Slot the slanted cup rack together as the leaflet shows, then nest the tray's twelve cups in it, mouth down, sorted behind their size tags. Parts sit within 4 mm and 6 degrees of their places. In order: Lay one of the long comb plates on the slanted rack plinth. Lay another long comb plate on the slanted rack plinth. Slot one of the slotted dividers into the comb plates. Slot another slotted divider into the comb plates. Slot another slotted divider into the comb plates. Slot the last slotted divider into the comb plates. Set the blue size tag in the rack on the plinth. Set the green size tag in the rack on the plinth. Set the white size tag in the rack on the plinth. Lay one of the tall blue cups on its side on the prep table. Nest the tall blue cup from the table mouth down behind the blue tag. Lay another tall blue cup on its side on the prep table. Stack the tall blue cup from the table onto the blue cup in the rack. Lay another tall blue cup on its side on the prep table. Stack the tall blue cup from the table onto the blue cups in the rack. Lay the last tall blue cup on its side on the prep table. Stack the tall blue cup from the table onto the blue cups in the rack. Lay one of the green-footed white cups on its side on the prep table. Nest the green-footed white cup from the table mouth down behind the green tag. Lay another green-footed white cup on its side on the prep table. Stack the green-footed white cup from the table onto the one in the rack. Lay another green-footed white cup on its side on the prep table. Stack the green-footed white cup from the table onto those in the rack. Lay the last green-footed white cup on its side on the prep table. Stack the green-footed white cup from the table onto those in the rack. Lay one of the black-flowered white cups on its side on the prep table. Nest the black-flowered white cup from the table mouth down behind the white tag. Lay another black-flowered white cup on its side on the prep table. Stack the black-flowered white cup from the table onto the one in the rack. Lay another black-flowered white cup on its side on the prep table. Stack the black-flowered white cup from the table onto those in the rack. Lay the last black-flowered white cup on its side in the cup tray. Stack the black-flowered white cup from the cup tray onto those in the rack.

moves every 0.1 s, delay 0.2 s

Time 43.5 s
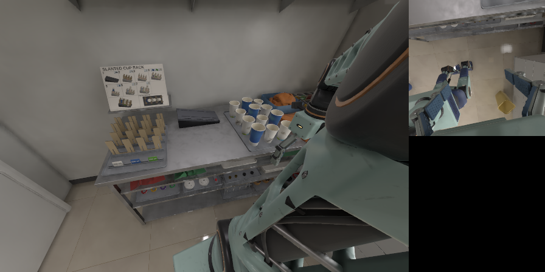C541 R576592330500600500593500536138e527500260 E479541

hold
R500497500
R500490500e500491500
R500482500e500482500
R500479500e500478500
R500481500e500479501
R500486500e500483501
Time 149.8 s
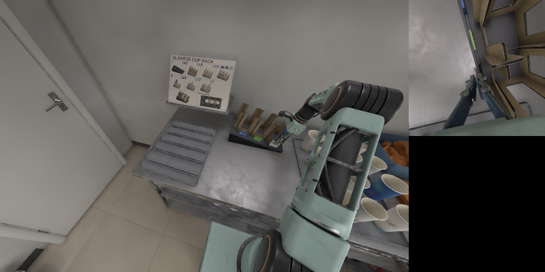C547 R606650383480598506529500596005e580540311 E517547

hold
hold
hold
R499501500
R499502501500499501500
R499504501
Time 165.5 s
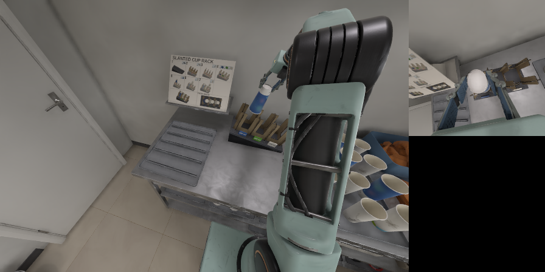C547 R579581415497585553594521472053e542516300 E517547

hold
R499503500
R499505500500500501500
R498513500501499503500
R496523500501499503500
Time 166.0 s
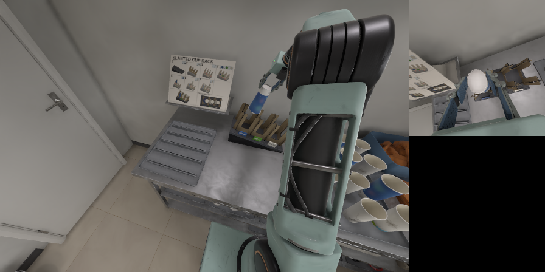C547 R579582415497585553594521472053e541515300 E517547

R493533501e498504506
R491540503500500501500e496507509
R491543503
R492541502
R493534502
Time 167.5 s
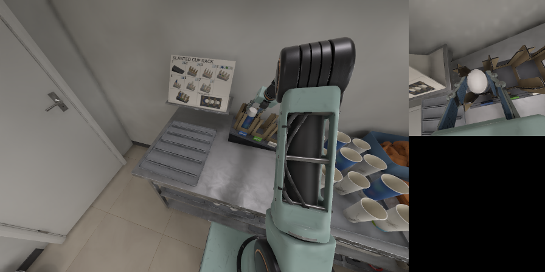C547 R572618417493584554593525472053e542522308 E517547

hold
R499501501
hold
hold
hold
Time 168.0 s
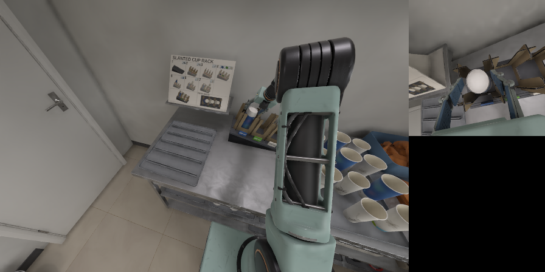C547 R571619417493584554593525472083e542522307 E517547

R501496499
R502491499
R505483498
R508474497499499499500
R515473491496496497500
R523481482491493495500
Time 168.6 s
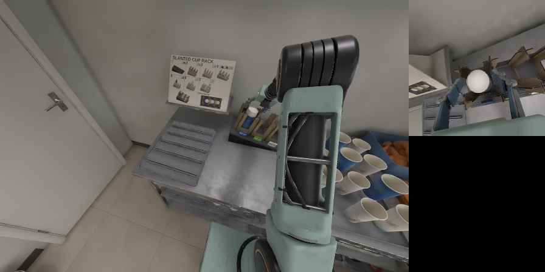C547 R572615417493584554593525472084e542521306 E517547

R534492472486489493500e507505506
R543501464482485490500
R547507459479482489500
R549508457478482488500
R549509457477482488500
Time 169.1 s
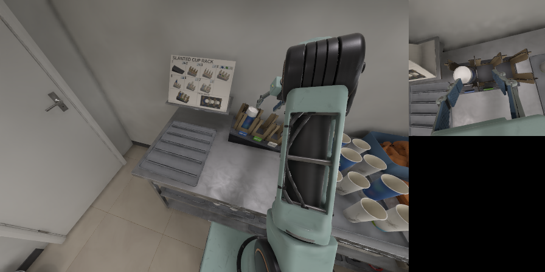C547 R587607406496593537598510485084e545521307 E517547

R548508458477482488500
R548508458478482488500
R548508457478482488500e506516512
R549508457478482487500e503516512
R548508459478482487500e501514511
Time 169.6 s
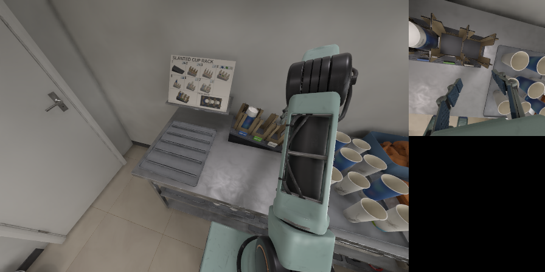C547 R613611383512599498597489520084e553529313 E517547

R550507461478482488500e501513510
R552507462477481487500e500514511
R554507465477481487500e499516511
R555507468477481487500
R555507469478481487500
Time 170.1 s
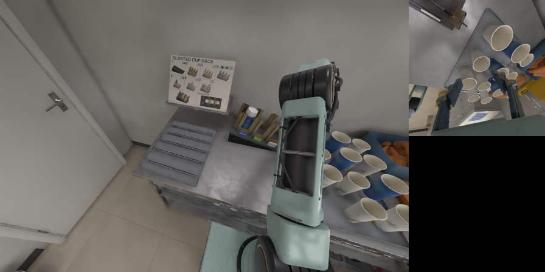C547 R640615361539586469581484557084e555537319 E517547

R553507472479482488500
R544505477482485490500
R531504484487489492500
R518503491493493495500
R507502497
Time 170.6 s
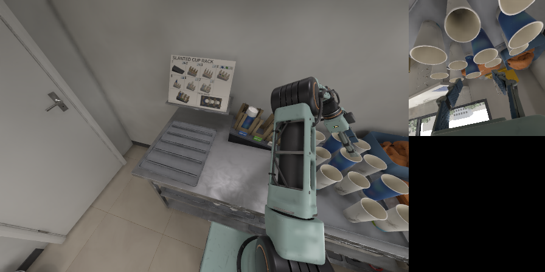C547 R667618346567560457556497583084e556545324 E517547

hold
hold
hold
hold
R501505499500500500460
R501510499500499500460
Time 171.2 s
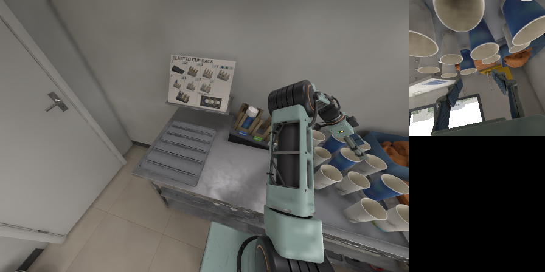C547 R672618343572555458551500586084e555547325 E517547

R502517499500499500460
R503522499500500500460
R504525498500500500465
R505525498
R505523497e503516506
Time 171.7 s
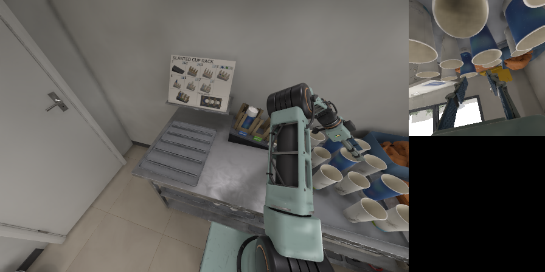C547 R673625343572555458550500586048e556551327 E517547

R505520497
R504515498
R502509498
R501504500
hold
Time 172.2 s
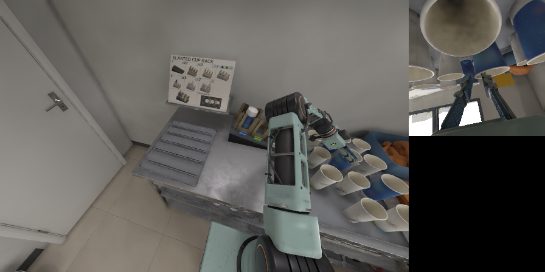C547 R676636341573555458550500587027e558558329 E517547

hold
hold
R500500500500500500473
hold
hold
hold
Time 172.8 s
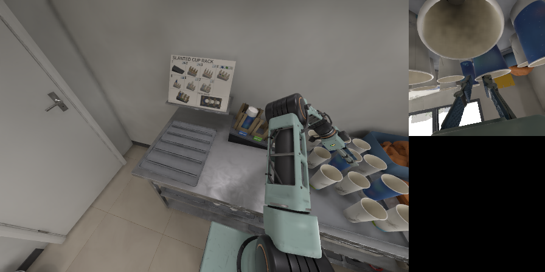C547 R676637341573555459550499587026e558559329 E517547

hold
hold
R500495499
R499486499
R498471500501500501500
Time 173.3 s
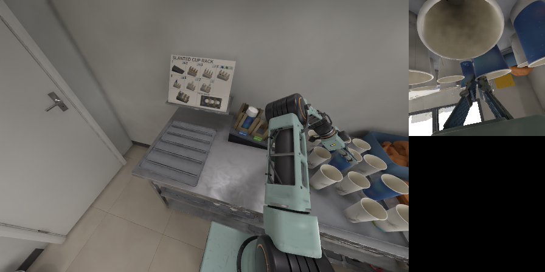C547 R676637341573555458550499587006e558559329 E517547

R496455499501500503500
R493444497502501504500
R490440497504501506500
R482448496506501510500
R473462494509501516500
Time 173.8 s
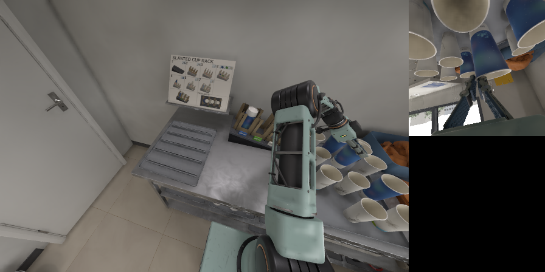C547 R674619341571558460550499587006e557545323 E517547

R464479491512501521500e502457461
R456495489515501526500e504461458
R451511490516500528500
R450523490517500529500
R451532491517501529500
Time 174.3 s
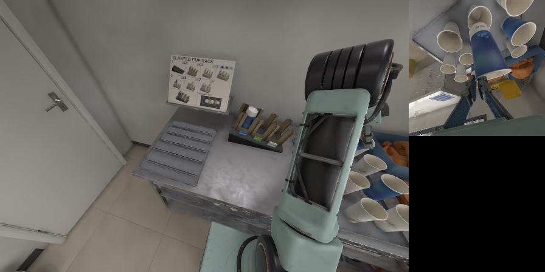C547 R658602337548583473551499586006e557520303 E517547

R451539491517501528500
R453546491516501527500
R456549492515500526500
R462553493513500523500
R468558494511501519500
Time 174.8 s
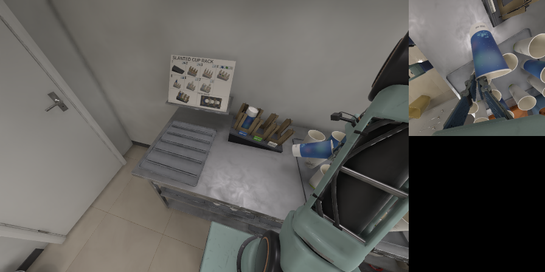C547 R632619332501600501552498586006e565511287 E517547

R473560494509501516500e534522508
R476559495508501513500e536527510
R480555495507501511500e536528508
R487545496505500508500
R492532498503500504500
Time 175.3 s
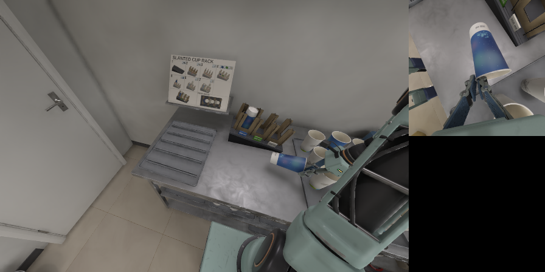C547 R615648329468593520552500585006e582520288 E517547

R497519499
R499509499
hold
R500501500
hold
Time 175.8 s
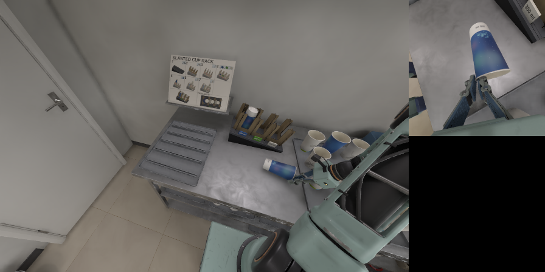C547 R611663328461589525552499585006e592529290 E517547

hold
R500501500500500500540
R500501500500500500540
R500501500500500501540
R500500500500500501540
R500500500500500500540
R500499500500500500540
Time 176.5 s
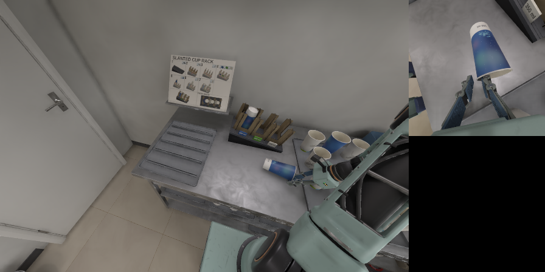C547 R611664328461589525552499585029e593530290 E517547

R500499500500500500533
hold
hold
hold
R503499499498500498500
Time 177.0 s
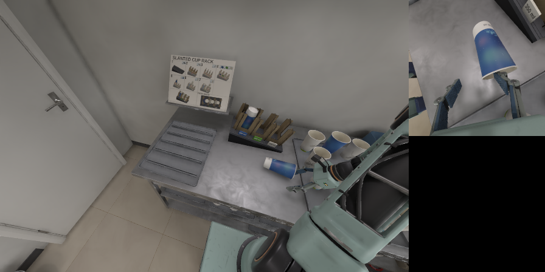C547 R611664327461588525552499585090e593529290 E517547

R508496496496500494500
R513489494493500488500
R518480494489500482500
R515470502486500479500
R506464515486500478500
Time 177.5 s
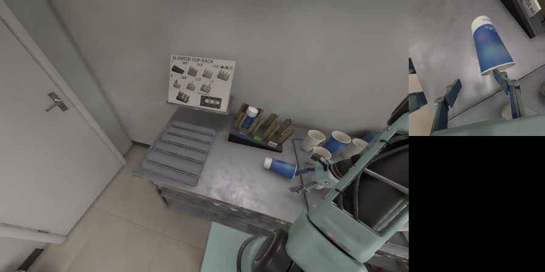C547 R615662326469593520553499585090e588526291 E517547

R493469526486500478500
R480483532487500479500e433500529
R470497534487500480500e430512536
R464508531486500479500
R461513527485500477500
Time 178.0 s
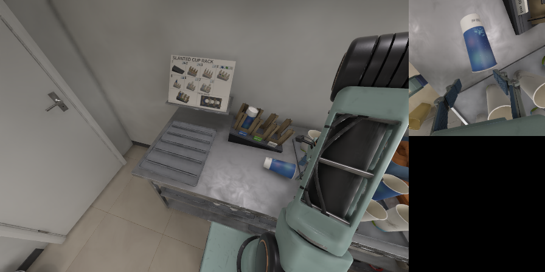C547 R615647335507600497553499585090e557517300 E517547

R459516527484500474500
R459518526484500473500
R464521522484499475500
R472525516486499477500e447578518
R482528511488500480500e464575513
